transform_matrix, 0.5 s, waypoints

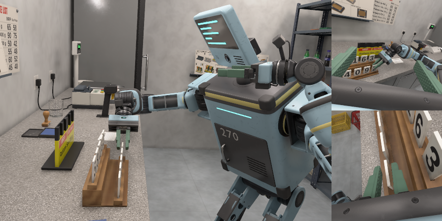R 535 -176 74, 36 66 -66, 87 -49 -1, 20. L 381 150 381, 41 -91 -7, -91 -41 5, 110. Base. Camera 1037 735 439, -59 -78 -21, -81 59 7
right matrix: 0.333 0.871 0.360 0.535 0.570 -0.491 0.659 -0.176 0.751 -0.015 -0.660 0.074; gripper: 0.020
left matrix: 0.075 -0.911 0.405 0.381 -0.043 -0.409 -0.911 0.150 0.996 0.051 -0.070 0.381; gripper: 0.110
base: 0.000 0.000 0.000

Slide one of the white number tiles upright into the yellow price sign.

right matrix: 0.324 0.871 0.368 0.535 0.571 -0.491 0.658 -0.176 0.754 -0.003 -0.657 0.070; gripper: 0.000
left matrix: 0.075 -0.911 0.405 0.381 -0.043 -0.409 -0.912 0.150 0.996 0.051 -0.070 0.381
